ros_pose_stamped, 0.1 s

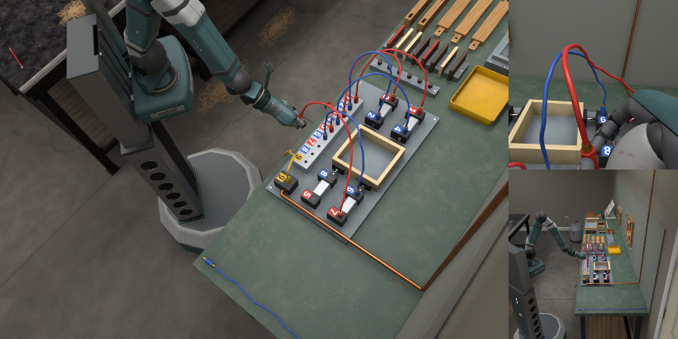R 463 -270 1017, 55 13 -82, 27 -96 3, 3, tips 19 32 108, 18 56 110, 6 45 63. Base. Camera 327 -1014 2100, -3 50 -87, 96 -22 -16
pose: {position: {x: 0.4634, y: -0.2704, z: 1.0172}, orientation: {x: -0.945, y: -0.135, z: -0.297, w: 0.027}}
gripper: {position: 0.0029}
thumb: {thumb_x: 0.0195, thumb_y: 0.0323, thumb_z: 0.1081}
index: {index_x: 0.0183, index_y: 0.0557, index_z: 0.1100}
middle: {middle_x: 0.0063, middle_y: 0.0448, middle_z: 0.0632}
base: {forward: 0.0000, left: 0.0000, turn_left: 0.000}

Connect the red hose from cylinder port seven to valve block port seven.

pose: {position: {x: 0.4907, y: -0.2836, z: 0.9854}, orientation: {x: -0.924, y: -0.137, z: -0.357, w: -0.013}}
gripper: {position: 0.0000}
thumb: {thumb_x: 0.0195, thumb_y: 0.0532, thumb_z: 0.0931}
index: {index_x: 0.0247, index_y: 0.0313, index_z: 0.0902}
middle: {middle_x: 0.0063, middle_y: 0.0447, middle_z: 0.0638}
